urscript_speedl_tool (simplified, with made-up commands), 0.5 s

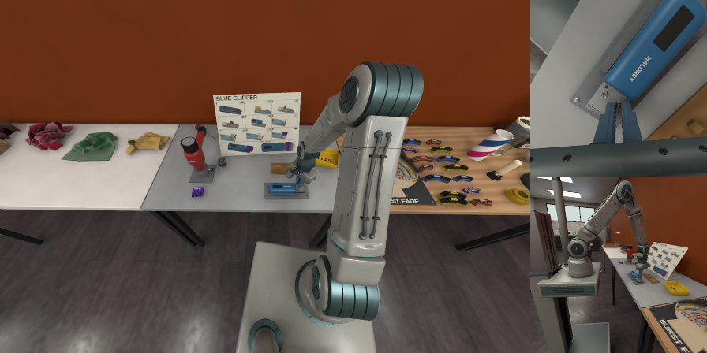R 161 689 462, 0 100 1, -68 0 73, 7. Base. Camera 730, 0 81 59, 100 0 0

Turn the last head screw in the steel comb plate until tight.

speedl(in_tool([0.006, -0.010, 0.001, 0.01, -0.01, 1.86]), a=5)
rq_move(255)
set_base([0.000, 0.000, 0.000])
